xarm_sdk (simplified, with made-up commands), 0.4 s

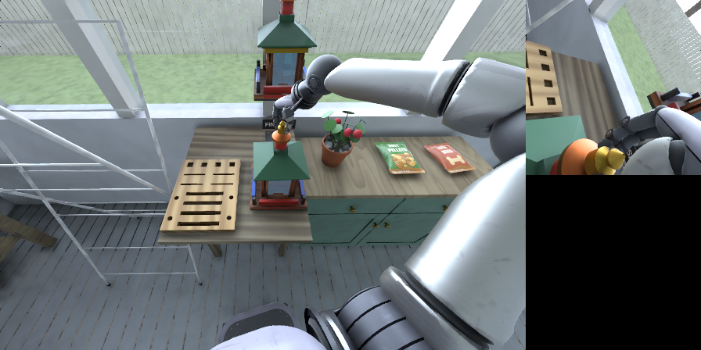R 547 -199 1093, -1 0 -100, 95 32 -1, 18, tips 10 23 104, 20 54 105, 6 53 104, -8 34 49. Base. Head -15 51. Camera 124 -26 1439, 61 -16 -78, -27 -96 0
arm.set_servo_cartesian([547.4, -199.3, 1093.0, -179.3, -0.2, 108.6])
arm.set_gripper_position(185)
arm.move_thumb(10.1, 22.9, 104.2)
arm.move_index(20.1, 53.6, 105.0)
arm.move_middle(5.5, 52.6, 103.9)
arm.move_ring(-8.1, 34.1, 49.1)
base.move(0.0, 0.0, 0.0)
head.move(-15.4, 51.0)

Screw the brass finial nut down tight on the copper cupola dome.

arm.set_servo_cartesian([547.4, -197.9, 1094.5, -179.7, 0.1, 55.5])
arm.set_gripper_position(30)
arm.move_thumb(15.8, 34.7, 101.6)
arm.move_index(19.2, 48.7, 103.7)
arm.move_middle(5.5, 51.0, 103.1)
arm.move_ring(-8.1, 35.1, 47.8)
